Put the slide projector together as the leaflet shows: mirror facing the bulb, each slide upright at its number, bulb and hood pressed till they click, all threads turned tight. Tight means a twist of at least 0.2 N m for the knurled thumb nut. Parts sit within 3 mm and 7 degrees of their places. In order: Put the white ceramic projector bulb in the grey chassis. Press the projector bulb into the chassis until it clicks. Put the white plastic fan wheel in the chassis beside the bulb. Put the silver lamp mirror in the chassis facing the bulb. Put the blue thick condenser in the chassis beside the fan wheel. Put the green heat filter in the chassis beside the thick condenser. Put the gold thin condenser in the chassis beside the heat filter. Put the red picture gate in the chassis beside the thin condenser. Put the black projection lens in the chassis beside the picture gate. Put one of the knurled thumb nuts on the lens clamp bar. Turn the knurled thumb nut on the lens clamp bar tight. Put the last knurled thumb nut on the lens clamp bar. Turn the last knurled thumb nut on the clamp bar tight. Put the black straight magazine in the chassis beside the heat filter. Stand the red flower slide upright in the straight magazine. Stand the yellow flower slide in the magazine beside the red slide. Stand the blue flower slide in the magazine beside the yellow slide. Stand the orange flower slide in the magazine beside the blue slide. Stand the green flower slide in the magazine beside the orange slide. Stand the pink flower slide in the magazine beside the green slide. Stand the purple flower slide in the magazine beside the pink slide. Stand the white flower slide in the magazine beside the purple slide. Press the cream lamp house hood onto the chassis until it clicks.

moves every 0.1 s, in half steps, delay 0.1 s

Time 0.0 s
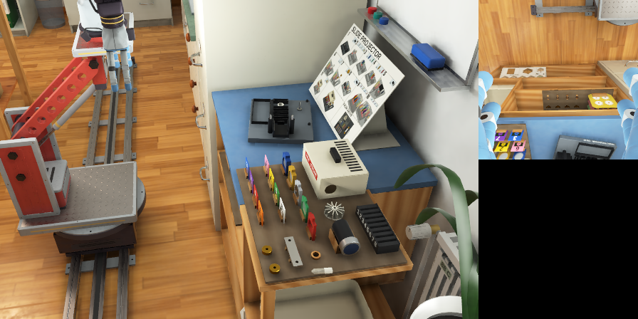C538 R410659557499600500483500598126t518426647i518574647m482574647r482426647e388530621

hold
B500498500
B500491500
B500481500
B500472500
B500464500
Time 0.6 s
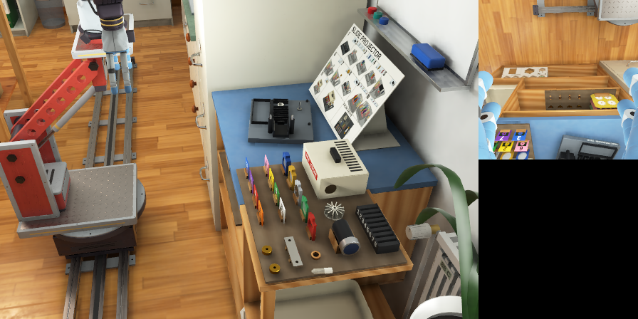C538 R412659550499600500483500598126t518426647i518574647m482574647r482426647e389530614

B500456500
B500448500
B500443500
B500438500
B500434500
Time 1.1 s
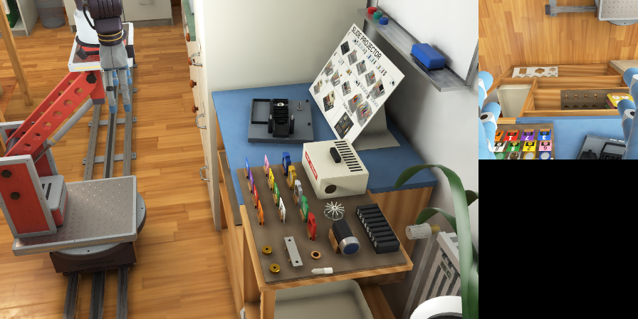C538 R416659526499600500483500598126t518426647i518574647m482574647r482426647e393530593

B500431500
B500430501
B500430501
B500431500
B500434500
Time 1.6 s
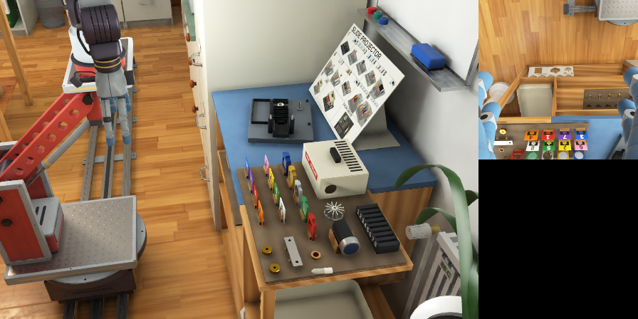C538 R422659489499600500483500598126t518426647i518574647m482574647r482426647e399530556

B499437500
B499442500
B500447500
B501454500
B500462500
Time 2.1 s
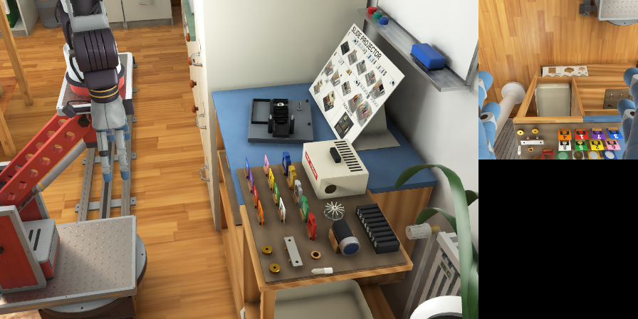C538 R428659458499600500483500598126t518426647i518574647m482574647r482426647e405530524

B499470500
B500479500
B500488500
B500496497
B500500487
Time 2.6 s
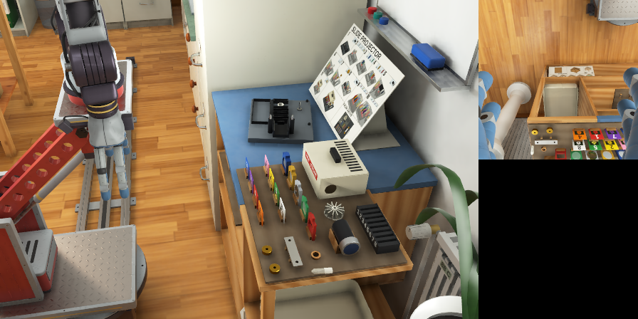C538 R429659445499600500483499598126t518426647i518574647m482574647r482426647e407530509

B500500470
B500500454
B500499442
B500499435
B500500434
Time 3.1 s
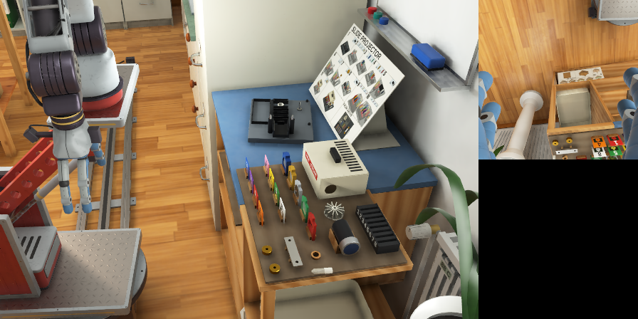C538 R413659434499600500498500600126t518426647i518574647m482574647r482426647e401530502

B500500439
B500500449
B500500463
B500500481
hold
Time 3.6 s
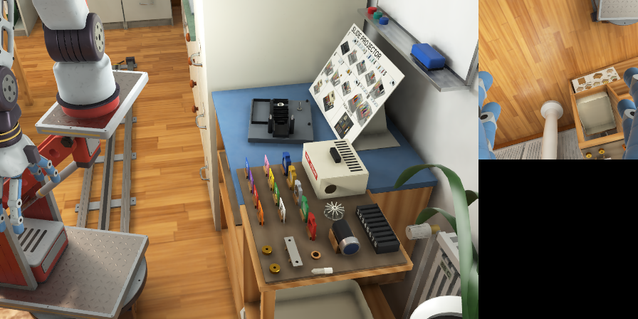C538 R390659422500600501516499599126t518426647i518574647m482574647r482426647e390530490

hold
hold
hold
hold
R503504499
R504514500e509514500
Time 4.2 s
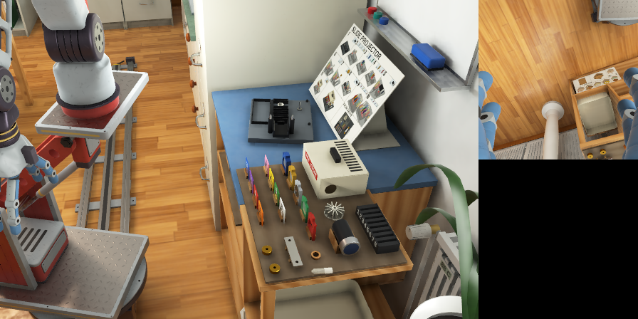C538 R390659422499600500517500599126t518426647i518574647m482574647r482426647e390530490

R505528498e518528500
R507540499e521540499
R502548501e520542494
R509552500e522544491
R517546497e526544492
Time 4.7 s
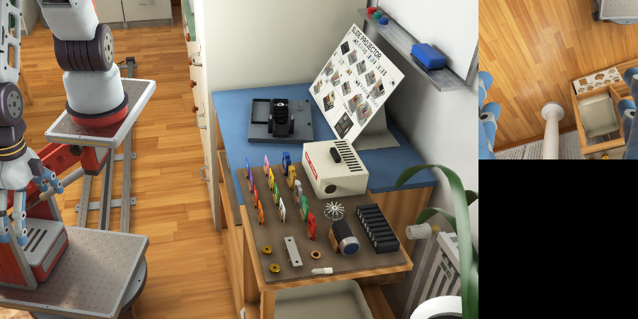C538 R392669422500600501517499599126t518426647i518574647m482574647r482426647e395540488

R522542495499500502500e529542496
R524540496e528542498
R527544495e527542495
R524542496e525542494
R521540497e521540497
